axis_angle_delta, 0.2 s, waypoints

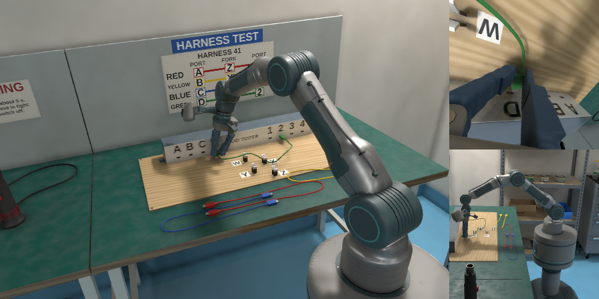R 694 184 37, 2 27 -96, -1 96 27, 17. Base. Camera -435 517 679, 84 -28 -47, -35 -94 -7

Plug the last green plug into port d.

position: -0.5 1.4 1.1; rotation: -0.06 0.30 0.95 14.2; gripper: 1.2
base: 0.0 0.0 0.0
